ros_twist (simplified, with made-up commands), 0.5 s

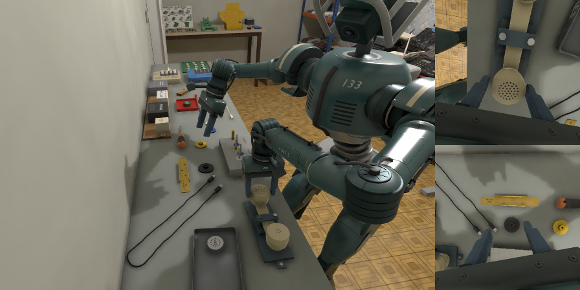R 416 -247 175, 35 -2 -94, -4 -100 0, 58. L 352 20 73, 0 1 -100, 94 -35 0, 65. Base. Camera 740 518 629, -38 -76 -53, -89 45 -1

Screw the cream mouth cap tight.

right_twist: {linear: {x: 0.000, y: 0.000, z: 0.000}, angular: {x: 0.00, y: 0.00, z: 0.00}}
right_gripper: {position: 0.058}
left_twist: {linear: {x: 0.000, y: 0.000, z: 0.000}, angular: {x: -0.01, y: -0.01, z: 0.51}}
left_gripper: {position: 0.046}
cmd_vel: {linear: {x: 0.000, y: 0.000}, angular: {z: 0.000}}
